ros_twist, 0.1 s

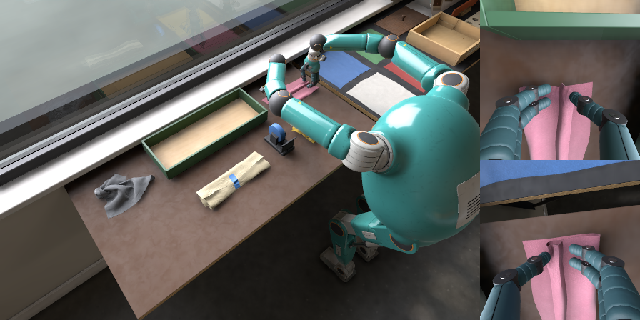R 660 -134 27, 8 0 -100, -100 2 -8, 28, tips 0 -23 145, 12 22 147, -12 22 147. L 660 97 26, 7 -1 -100, 100 -3 7, 28, tips 0 23 145, 12 -21 146, -12 -22 147. Base. Camera -208 902 1119, 49 -34 -80, -59 -80 -2

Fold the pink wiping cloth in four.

right_twist: {linear: {x: 0.000, y: 0.000, z: 0.000}, angular: {x: 0.00, y: 0.00, z: 0.00}}
right_gripper: {position: 0.034}
right_thumb: {thumb_x: 0.000, thumb_y: 0.000, thumb_z: 0.000}
right_index: {index_x: 0.000, index_y: 0.000, index_z: 0.000}
right_middle: {middle_x: 0.000, middle_y: 0.000, middle_z: 0.000}
left_twist: {linear: {x: 0.000, y: 0.000, z: 0.000}, angular: {x: 0.00, y: 0.00, z: 0.00}}
left_gripper: {position: 0.034}
left_thumb: {thumb_x: 0.000, thumb_y: 0.000, thumb_z: 0.000}
left_index: {index_x: 0.000, index_y: 0.000, index_z: 0.000}
left_middle: {middle_x: 0.000, middle_y: 0.000, middle_z: 0.000}
cmd_vel: {linear: {x: 0.000, y: 0.000}, angular: {z: 0.00}}
